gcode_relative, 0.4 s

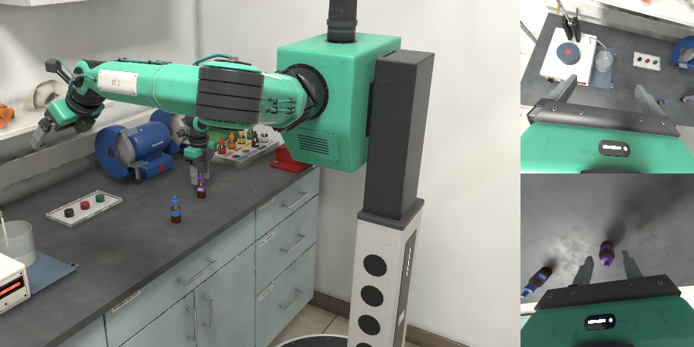R 573 -63 71, -1 0 -100, 0 -100 0, 54. L 473 556 427, 71 -1 -71, 0 -100 1, 110. Base. Camera -520 1298 832, 49 -78 -39, -85 -53 1

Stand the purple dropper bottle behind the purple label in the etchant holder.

T1 G91 G1 X0.6 Y0.2 Z-18.9
